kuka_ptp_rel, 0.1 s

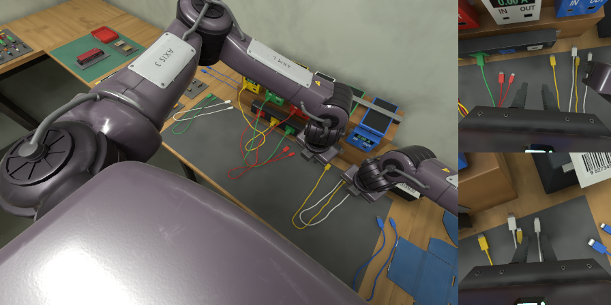R joints 79 27 -107 83 -60 -26 159, 564 -133 836, 33 -9 -94, -26 -97 0, 25. L joints 94 20 -112 95 -59 -15 150, 533 35 915, 33 -8 -94, -23 -97 0, 28. Torso joints 776. Base. Camera 110 44 1472, 40 33 -86, 63 -78 0

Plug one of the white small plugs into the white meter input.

R: PTP_REL {A1 0.01, A2 0.78, A3 -0.05, A4 0.31, A5 0.29, A6 0.03, A7 -0.54}
